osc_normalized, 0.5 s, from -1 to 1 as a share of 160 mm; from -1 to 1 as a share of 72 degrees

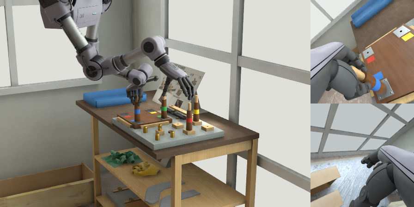R 586 -210 1235, 0 0 -100, 100 0 0, 96, tips 15 -12 123, 26 105 124, 5 106 125, -16 106 122, -40 102 103. L 163 367 1012, 0 0 -100, 81 -59 0, 20, tips 15 -29 124, 22 -65 125, 5 -64 125, -12 -43 55, -28 -41 51. Base. Camera 1164 -1990 1716, -34 90 -27, 94 35 0

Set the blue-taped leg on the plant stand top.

[0.000, 0.000, 0.000, 0.000, 0.000, 0.000, -1.00, 0.000, 0.000, 0.000, 0.000, 0.000, 0.000, 0.000, 0.000, 0.000, 0.000, 0.000, 0.000, 0.000, 0.000, 0.000, 0.003, -0.001, -0.015, 0.000, 0.000, 0.000, 0.89, 0.000, 0.000, 0.000, 0.000, 0.000, 0.000, 0.000, 0.000, 0.000, 0.000, 0.000, 0.000, 0.000, 0.000, 0.000, 0.000, 0.000, 0.000]
